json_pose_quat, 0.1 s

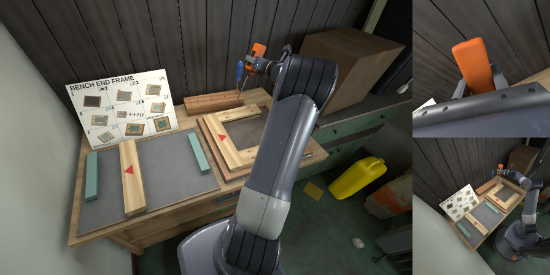R 688 -346 309, 99 8 -15, 1 -92 -39, 42. Base. Head -20 49. Camera 15 125 680, 62 -23 -75, -35 -94 0
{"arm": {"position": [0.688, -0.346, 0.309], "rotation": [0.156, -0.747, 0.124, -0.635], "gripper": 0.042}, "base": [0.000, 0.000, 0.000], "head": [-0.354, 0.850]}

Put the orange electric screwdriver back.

{"arm": {"position": [0.695, -0.317, 0.323], "rotation": [0.125, -0.732, 0.047, -0.668], "gripper": 0.032}, "head": [-0.352, 0.848]}
